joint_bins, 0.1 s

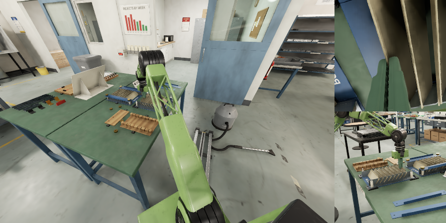R joints 5 50 70 0 60 42, 1035 -82 39, -1 -1 -100, -73 -68 1, 1. Torso joints 542. Base. Camera 18 156 628, 72 -35 -60, -44 -90 0

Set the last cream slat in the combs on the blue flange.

128 128 128 128 128 128 40 128 128 128 128
